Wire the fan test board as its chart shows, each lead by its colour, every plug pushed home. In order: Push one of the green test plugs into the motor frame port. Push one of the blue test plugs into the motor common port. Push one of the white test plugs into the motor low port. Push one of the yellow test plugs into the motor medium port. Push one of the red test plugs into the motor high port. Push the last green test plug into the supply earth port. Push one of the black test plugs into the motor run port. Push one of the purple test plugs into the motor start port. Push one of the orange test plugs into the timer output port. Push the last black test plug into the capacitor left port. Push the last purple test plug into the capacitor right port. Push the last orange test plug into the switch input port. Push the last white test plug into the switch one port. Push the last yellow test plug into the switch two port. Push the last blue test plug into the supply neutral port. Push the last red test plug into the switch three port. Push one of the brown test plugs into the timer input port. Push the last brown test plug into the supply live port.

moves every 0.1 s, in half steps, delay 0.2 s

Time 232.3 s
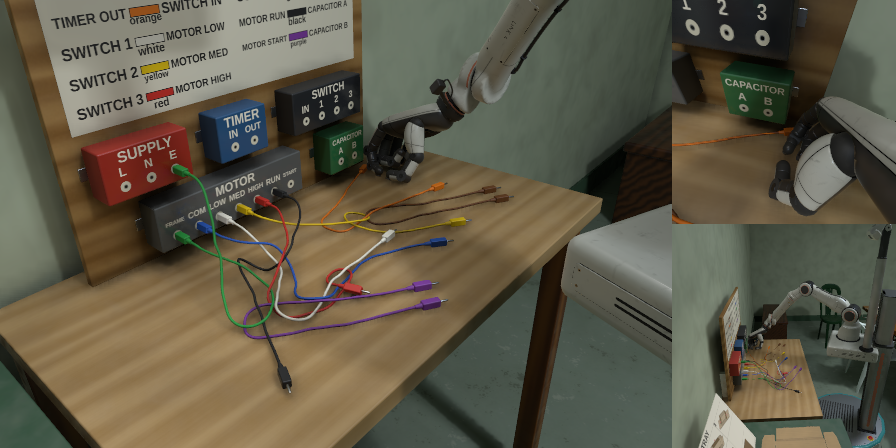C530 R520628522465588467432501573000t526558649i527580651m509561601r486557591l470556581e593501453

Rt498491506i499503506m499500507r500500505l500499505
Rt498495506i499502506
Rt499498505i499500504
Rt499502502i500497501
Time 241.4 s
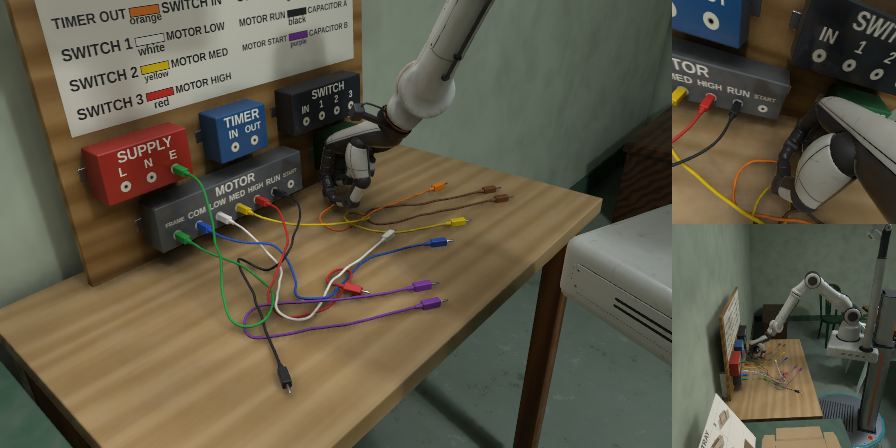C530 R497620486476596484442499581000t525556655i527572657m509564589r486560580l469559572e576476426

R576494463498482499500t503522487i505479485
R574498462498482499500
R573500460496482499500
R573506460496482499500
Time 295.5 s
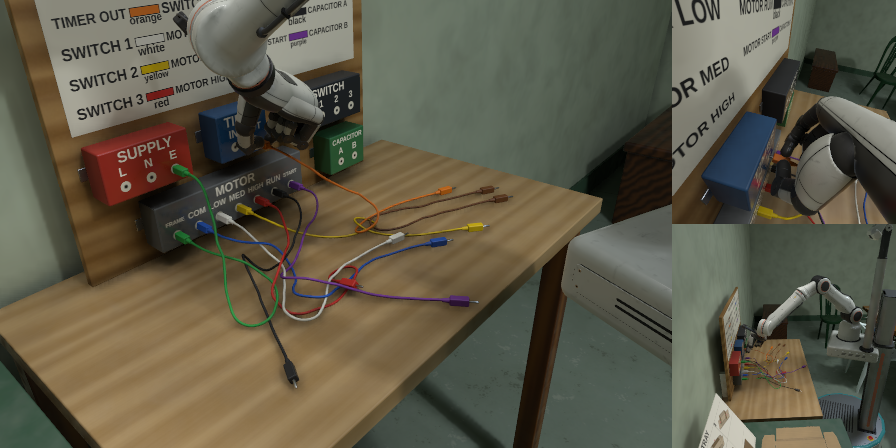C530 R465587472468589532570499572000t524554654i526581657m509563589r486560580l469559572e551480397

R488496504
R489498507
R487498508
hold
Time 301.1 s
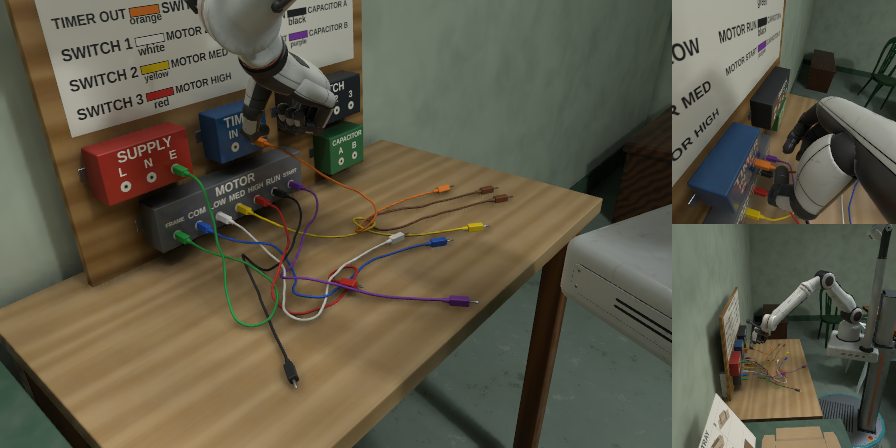C530 R470580468467589532570499572010t524544654i525589657m509561605r486557594l470555585e556473394

R503494484498484499500
R506492477498478499500
R506494470498472499500
R507496467498468499500
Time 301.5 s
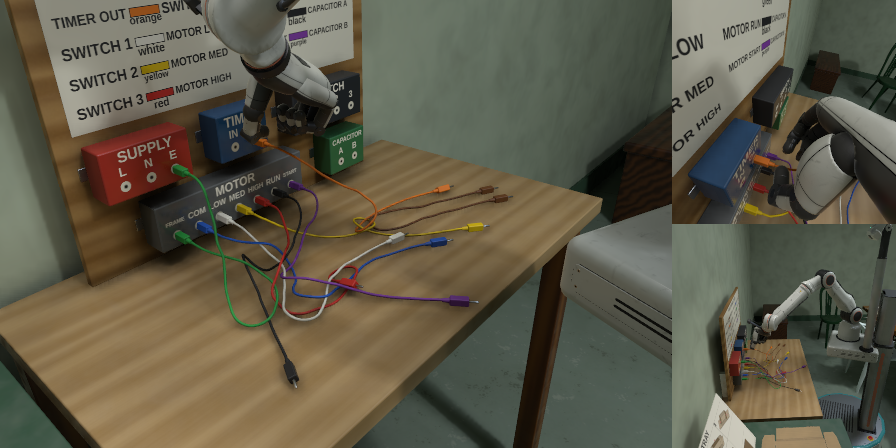C530 R470580466466589529563499577010t524544654i525589657m509561605r486557594l470555585e560470393

R508498465496466499500
R507496462496466499500
R507496462496466499500
R509498461496464499500
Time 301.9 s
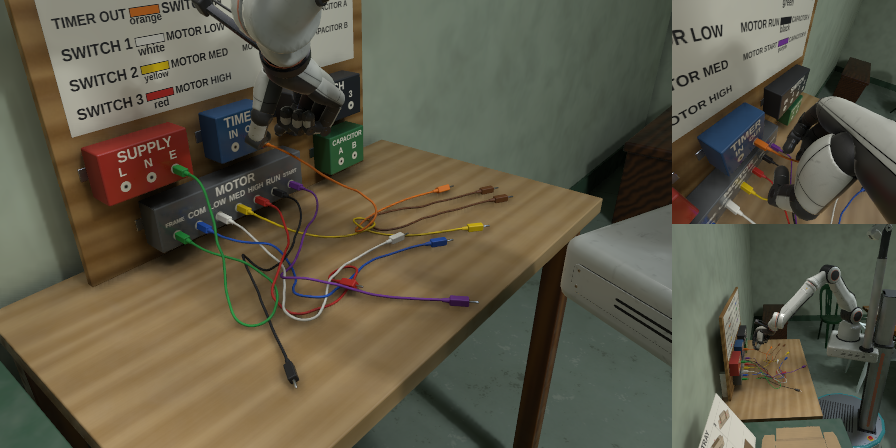C530 R471579456461590517540501592010t524544654i525589657m509561605r486557594l470555585e568463390

R511498462496464501500
R509498461496464501500
R509498463496464501500
R509500463496464501500
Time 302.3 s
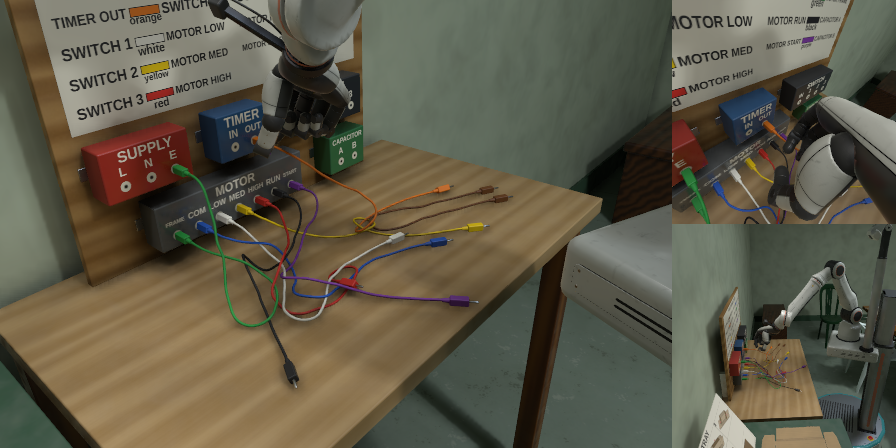C530 R472580448459591505517503599010t524544654i525589657m509561605r486557594l470555585e576458388

R509500461497466501500
R509502461498466499500
R511504462496464499500
R511504462496464501500
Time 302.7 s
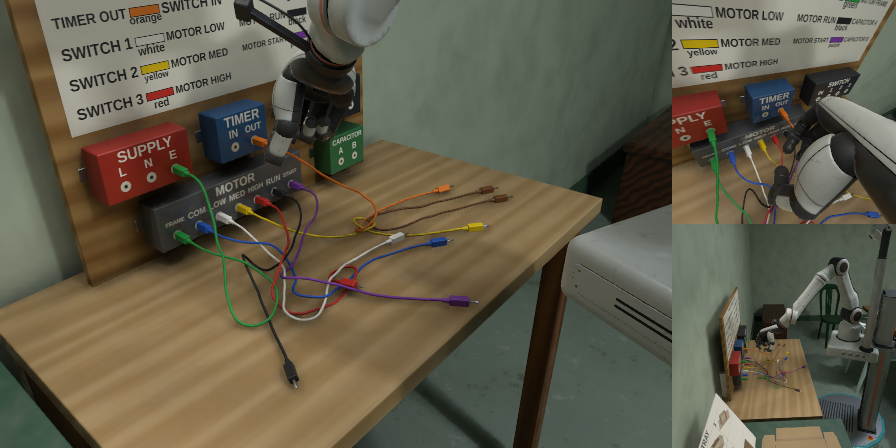C530 R473580439460591492490504599010t524544654i525589657m509561605r486557594l470555585e582454387

R511504462497464503500
R510506459497464501500
R511508462496466501500
R509508461496466501500
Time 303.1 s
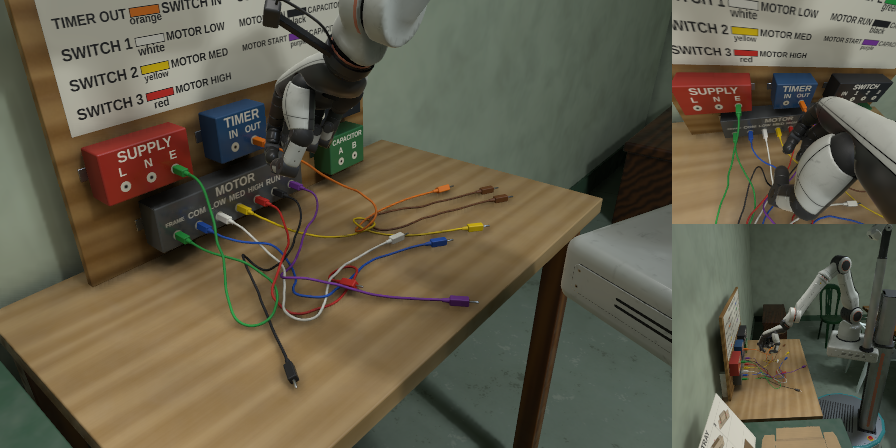C530 R476582429464591480463506593010t524544654i525589657m509561605r486557594l470555585e586453386

R512508460497464503500
R512510460497464503500
R511512462497464503500
R512514460497464503500
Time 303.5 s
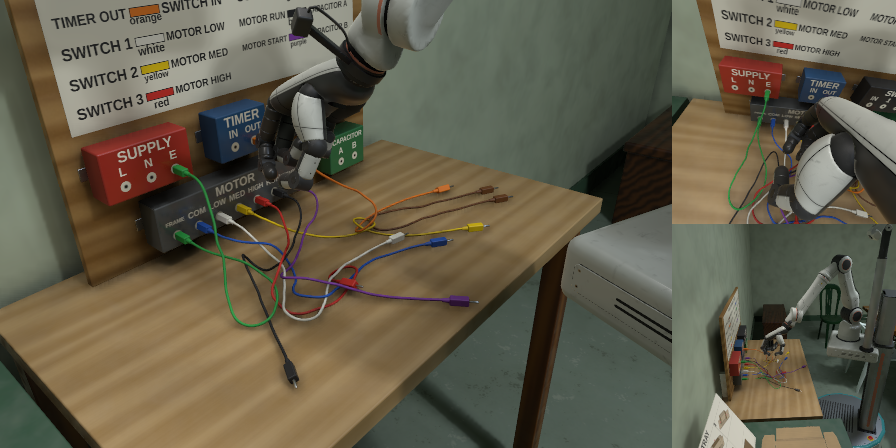C530 R478584420471591470440507580010t524544654i525589657m509561605r486557594l470555585e588452387

R511512462497466503500
R512512460497464503500
R512514460497464503500
R511516462495466502500
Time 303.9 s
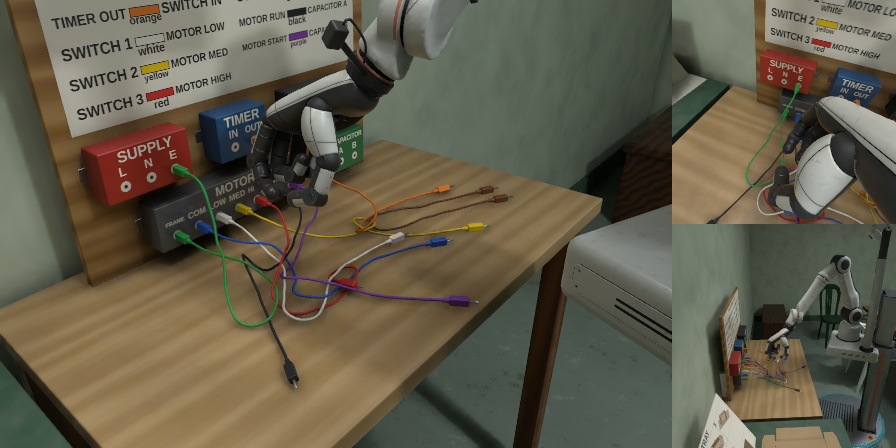C530 R481587410479590462421507560010t524544654i525589657m509561605r486557594l470555585e587453389

R511518462495464502500
R509518463497464503500
R509520463497464503500
R506524464497466503500
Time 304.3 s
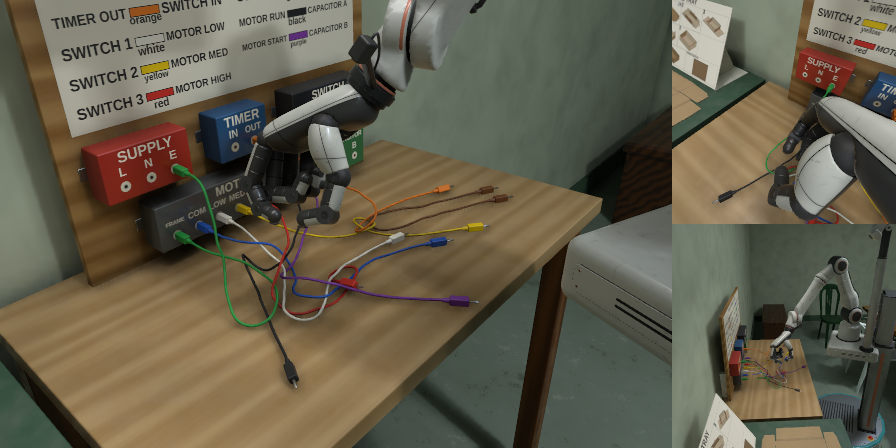C530 R484590401489589455407507536010t524544654i525589657m509561605r486557594l470555585e583455392

R504530465497466503500
R500536468497464503500
R497542472497464503500
R494548475497466503500
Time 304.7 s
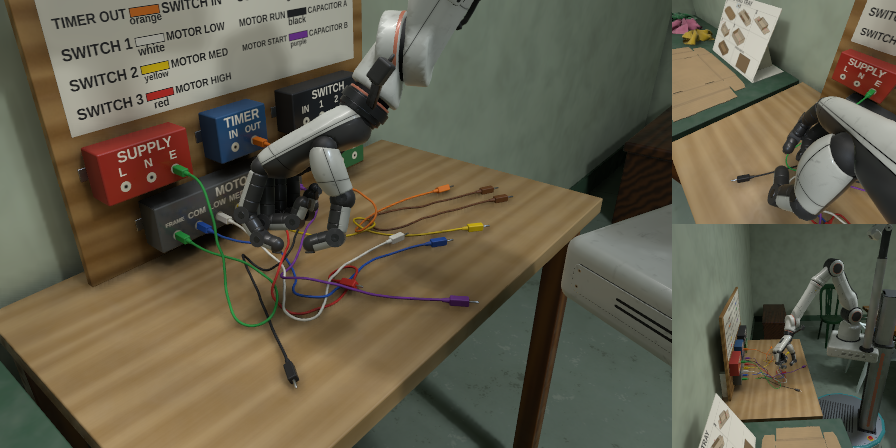C530 R486596392500588453401505510010t524544654i525589657m509561605r486557594l470555585e575460396

R490552475496466505500
R488554479498468506500
R488550481499474504500
R488540485499480504500
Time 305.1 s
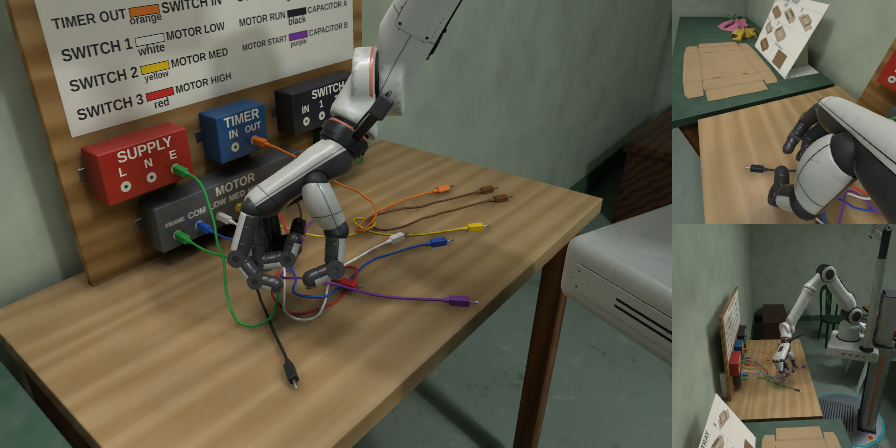C530 R484608386511588453402502480010t524544654i525589657m509561605r486557594l470555585e563470402

R491530489499486504500
R498516495499492502500
hold
R502498501
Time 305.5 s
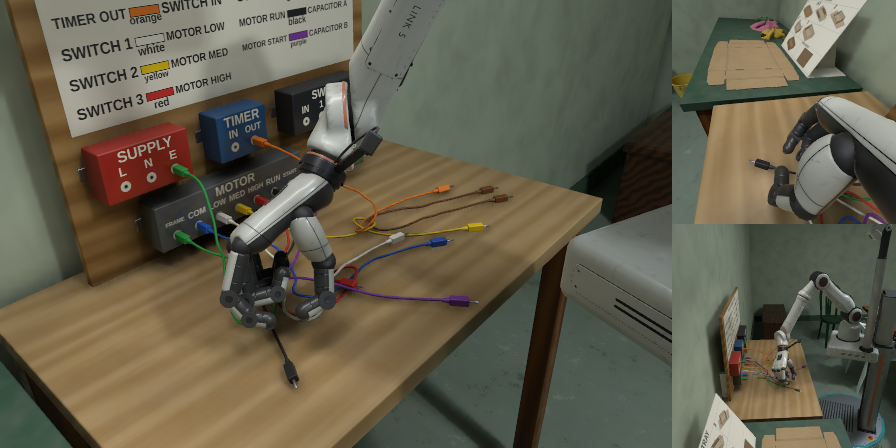C530 R483615384516587454405501468010t524544654i525589657m509561605r486557594l470555585e557477404

hold
hold
hold
R505506485
R507514468500498500500
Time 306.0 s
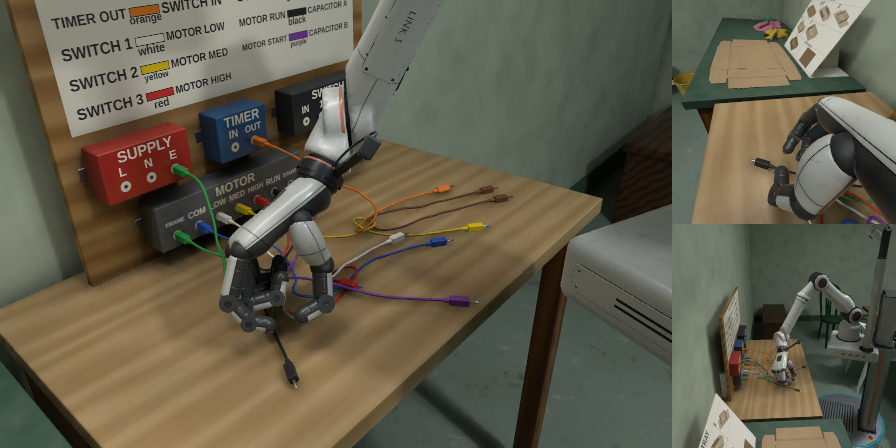C530 R482615384516587454405501469010t524544654i525589657m509561605r486557594l470555585e557477404

R507524462
R505528466
R505530474499500502500
R504528482
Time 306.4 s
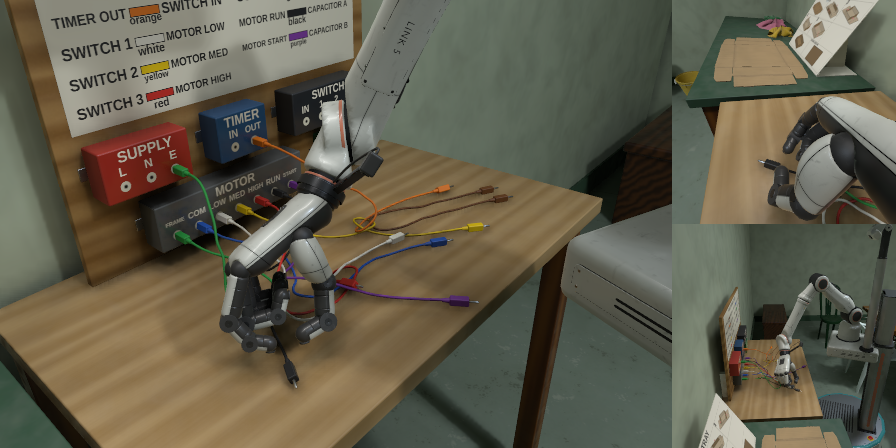C530 R483620377517587454405501468010t524544654i525589657m509561605r486557594l470555585e554479402

R504524493
R503518497
R503512499
R502506501
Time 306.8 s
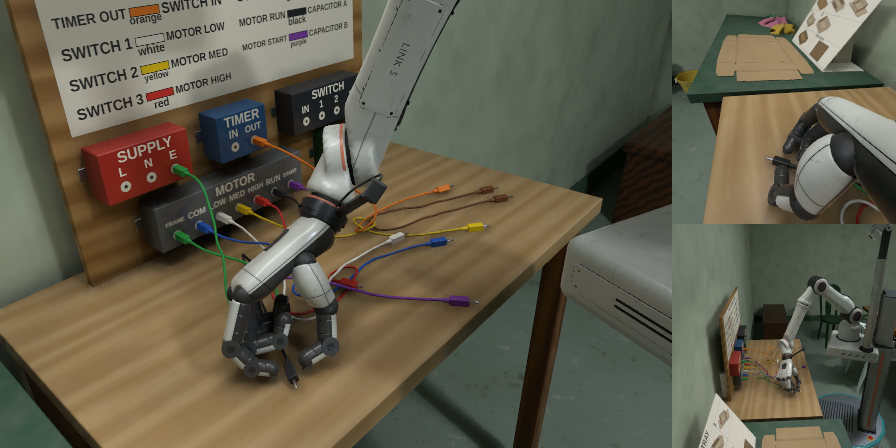C530 R484626375516587454405500467010t524544654i525589657m509561605r486557594l470555585e551482402

R502502501
Rt500500501
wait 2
Rt499505500i500495500
hold
Ri500495500
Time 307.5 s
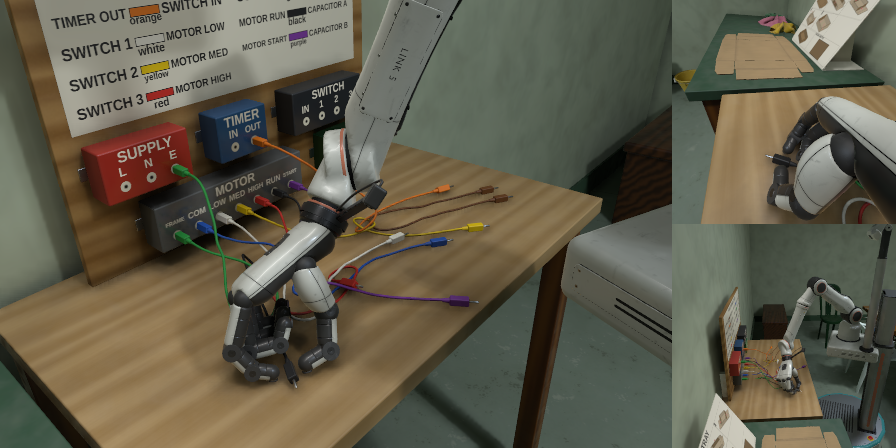C530 R484626375516587454405500468009t525545654i525588656m509561605r486557594l470555585e551483402

Rt499502500i500495500
Rt499502500
Rt500503500i501495500
Ri501495500
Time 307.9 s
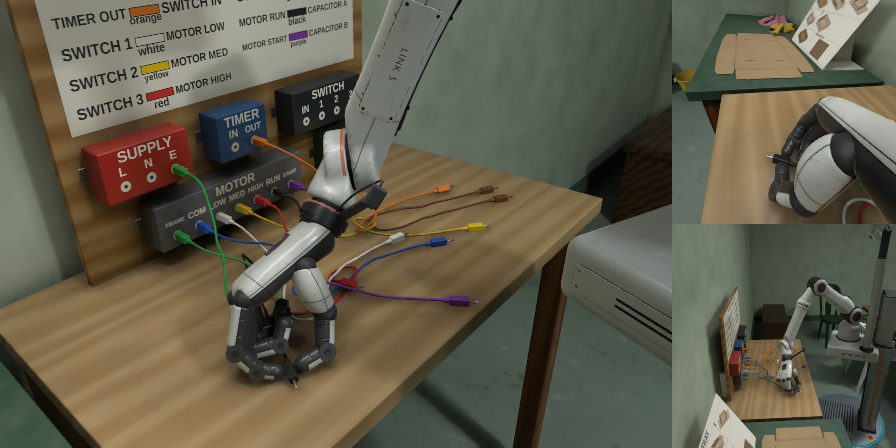C530 R484626375516587454405500468002t525549654i526582657m509561605r486557594l470555585e551483402

Rt500502499i501497498
Rt501510495i502491494m500500497r500500496l500501497
Rt502518491i503484490m500500495l501500496
Rt502520491i503483491r500500496l501501496
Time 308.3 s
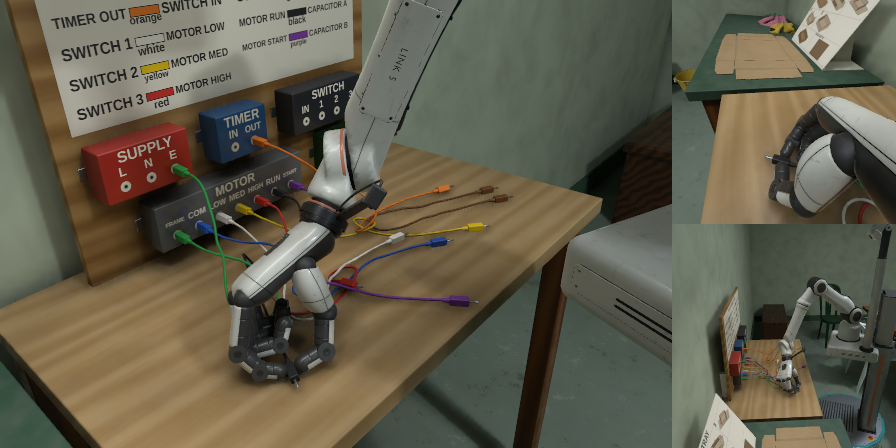C530 R484627375516587454405500468000t525550653i527578655m509562603r486558592l470556583e550483402

Rt502520491m500500495r500500496l501501496
Rt502521490i503483491m500500496r500500496
Rm500500496r500501496l500501497
Rm500500496r500501496l500501497
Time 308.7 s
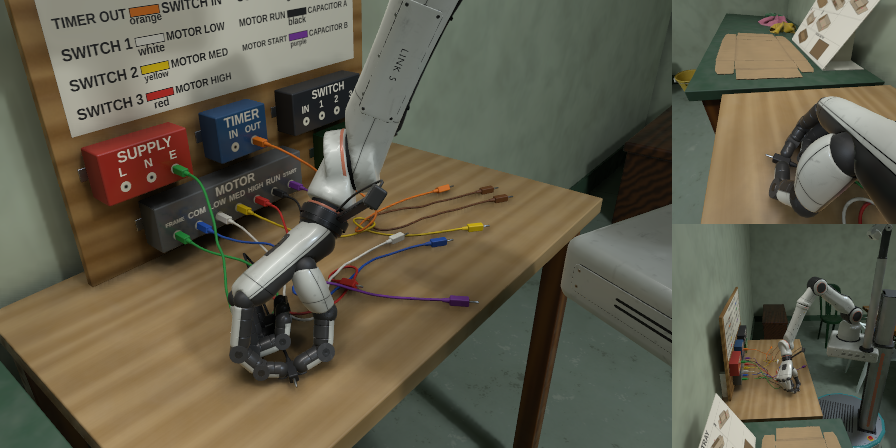C530 R484626375516587454405500468000t525551654i527578655m509562597r486557587l470557578e550483402

Rm500500496r500501496l500501497
Rm500500496r500501496l500501497
Rm500501496l500501497
Rr499501497
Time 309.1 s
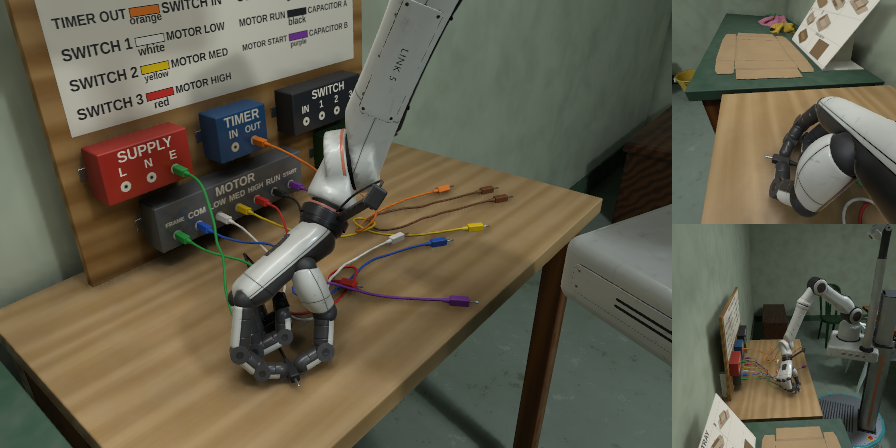C530 R484626375516587454405500468000t525551654i528578655m509562592r486559582l469559574e550483402

R503496499m500502498r499502498
R503488499
R503480499t503518490i501484491r500502499
R502472501t502514493i500488494m500501499r500502498l500501499
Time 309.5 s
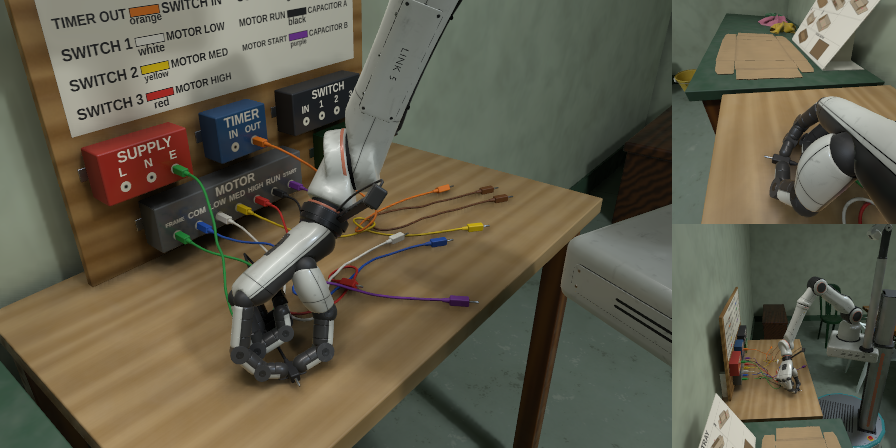C530 R484626375516587454405500468000t525551654i528578655m509564589r486560580l469559572e551482402

R521474512500508500500t502510495i499492496m500501498l500501498
R555484532500522500500t502509496i499493498m500500499l500500499
R577492548500532500500t502510495i501492497
R581494553500534500500t502510495m500499501r500500501l501500501
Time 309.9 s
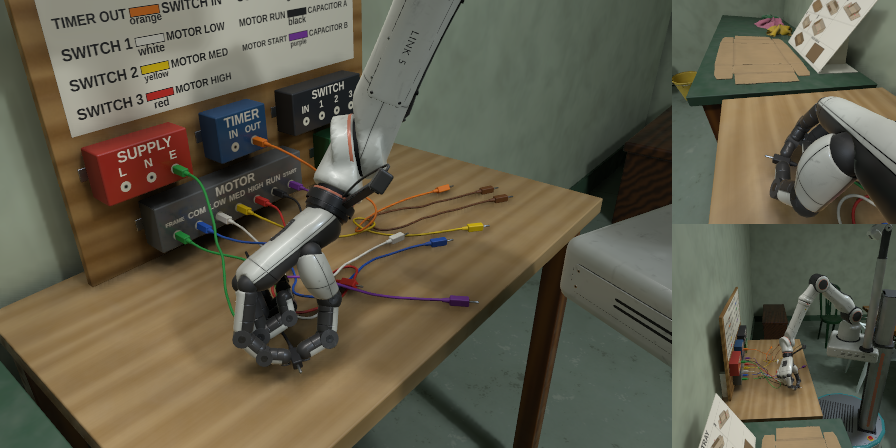C530 R491621379510587452402500479000t525551654i526579656m509565587r486562578l468560571e557476402

R578490556500534500500t503513494i502490495l501500501
R571486563501536498500t503515493i502488494
R564482566501536498500t503517491i503486492m500500501
R558478571501534498500t503519490i503484491
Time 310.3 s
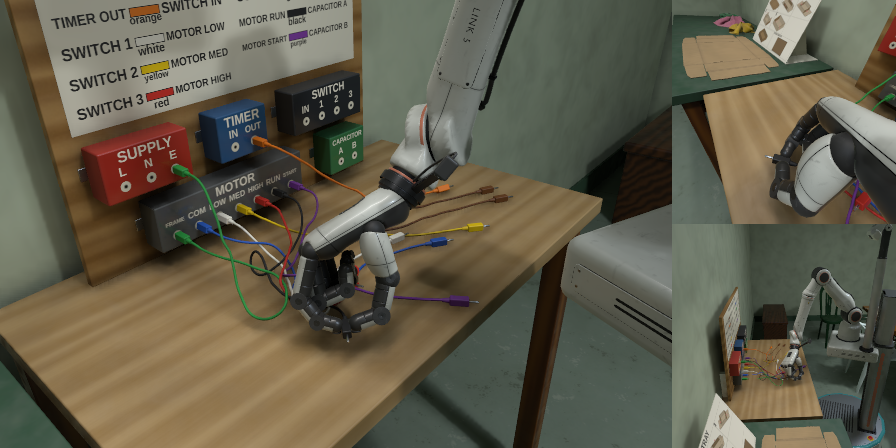C530 R504619391498587451400499503000t525551654i526579656m509564588r486562579l469560572e568469407

R552474575501534498500t504520489i504483490
R547472578501534498500
R547470580501534498500
R545470579501534498500
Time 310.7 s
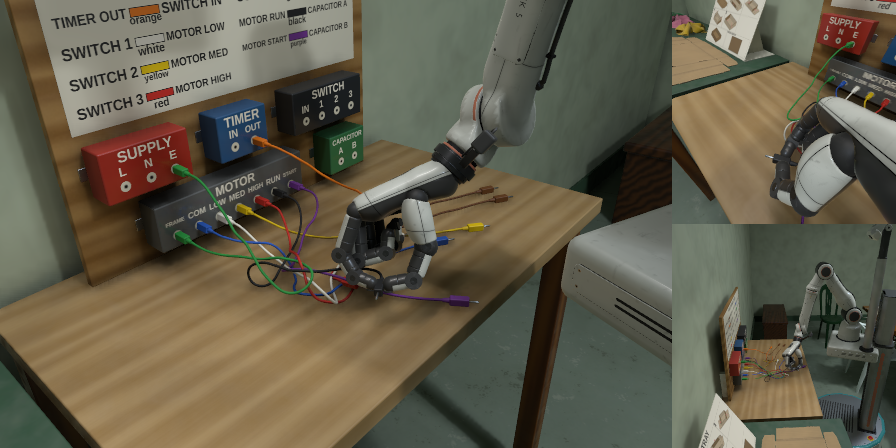C530 R515613409483587454405499532000t525551654i526579656m509564589r486562579l469560572e580463410

R535470563499532497500
R517466537498526495500
R501462528498522493500
R495458532497526490500
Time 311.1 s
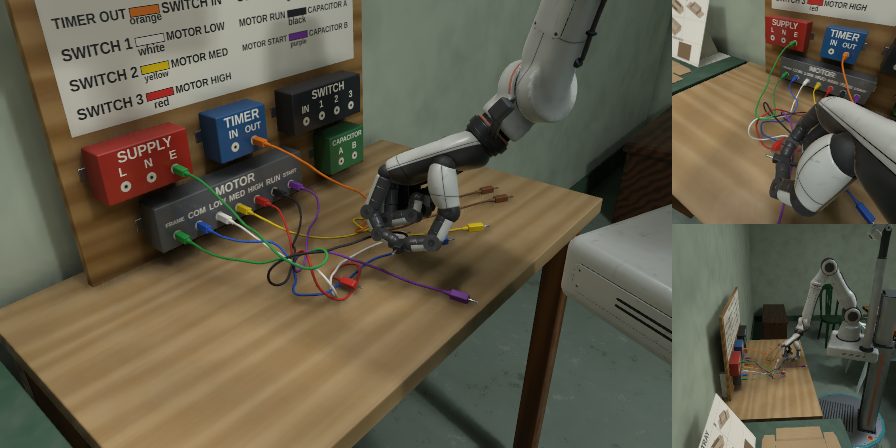C530 R520607421475587457414501551000t525551654i526578656m509564589r486562579l469560572e590457407

R496456541495532490500
R496456547496534492500
R497460552498532493500
R496464554498534493500
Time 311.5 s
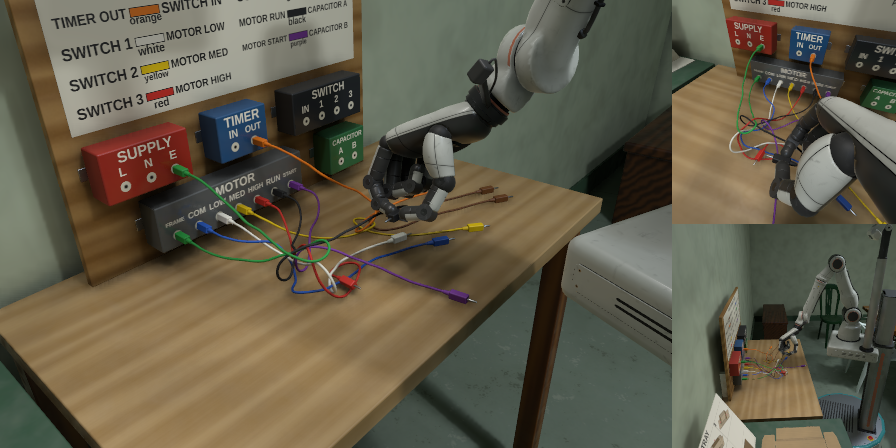C530 R519598429471587460428508569000t525551654i526579656m509564589r486562579l469560572e597452398

R496466556498536493500
R495468558498534493500
R495472558498534493500
R496474556500536494500
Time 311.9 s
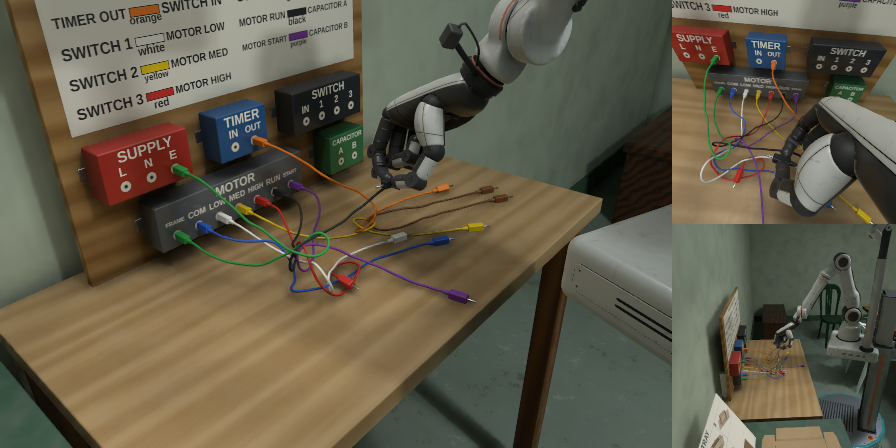C530 R517591442466587465448513584000t525551654i526579656m509564589r486562579l469560572e601450393

R496476556502536494500
R494480555501536496500
R494484555501534496500
R494486555503534497500
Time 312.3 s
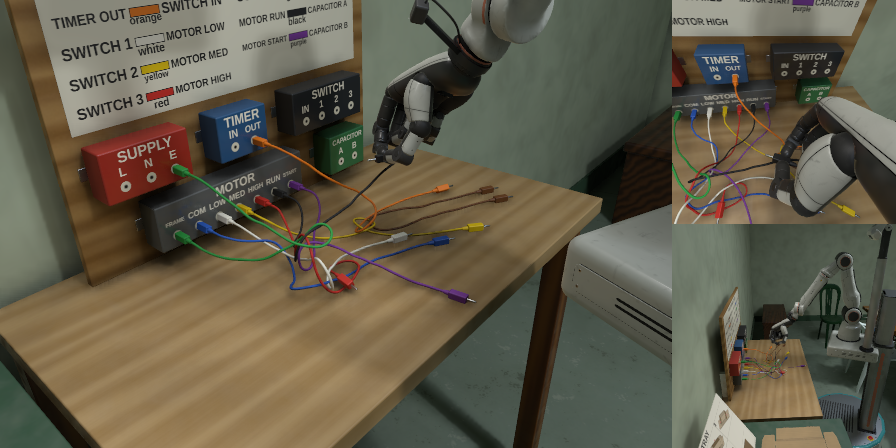C530 R516587454461588474473516595000t525551654i526579656m509564589r486562579l469560572e601450391

R494492553505534498500
R494498555505536498500
R491502556506536500500t503521488i503484491
R489510556508536501500
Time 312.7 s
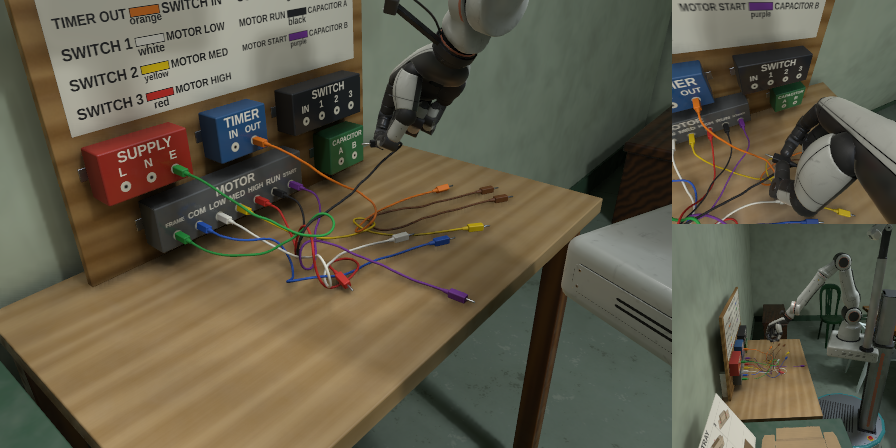C530 R514587467457589486498514599000t525551654i526579656m509564589r486562579l469560572e597451394

R491516556508536501500
R492520554508534503500
R492524554509534503500
R492526554511536504500
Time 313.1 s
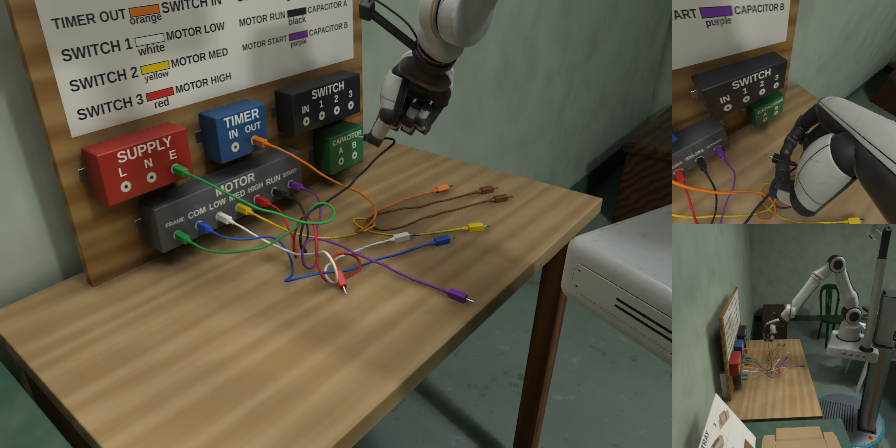C530 R511590480455589502524511596000t526552654i527579656m509564589r486562579l469560572e589455400

R492528552511536504500
R493532551511534506500
R496534549513534506500
R498534548513534506500
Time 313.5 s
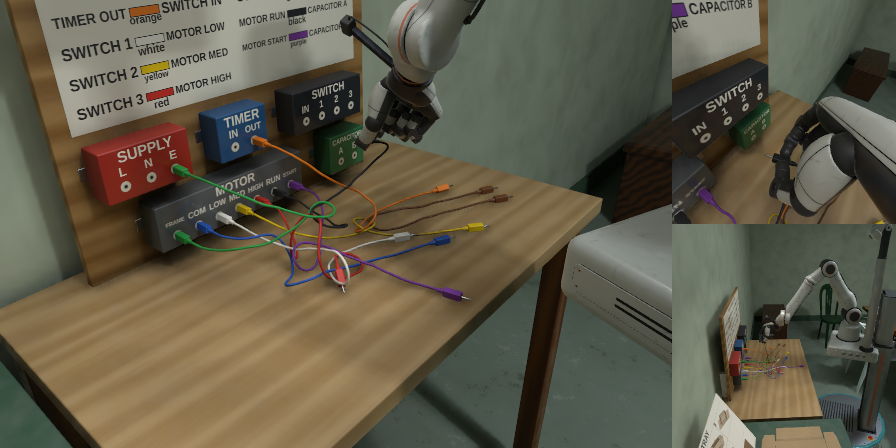C530 R509596492454587519548506588000t526552654i527579656m509564589r486562579l469560572e578462407

R500532544513532506500
R501528539511528506500
R498532531509520503500
R490542524
